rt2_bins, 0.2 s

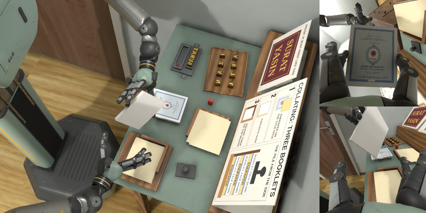R 446 -103 168, 15 98 -14, 99 -15 -3, 126, tips 0 -76 145, 23 102 129, 0 74 147, -23 102 129. L 472 30 209, 13 -98 -15, 59 20 -78, 115, tips 0 68 146, 23 -87 141, 0 -65 148, -23 -87 141. Base. Camera 738 -511 1413, -15 42 -90, 96 27 -4

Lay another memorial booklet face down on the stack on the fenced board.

0 130 132 128 134 150 137 0 128 128 128 128 128 128 128 128 128 128 128 128 125 121 128 125 74 104 53 128 128 128 128 128 128 128 128 128 128 128 128 128 128 128
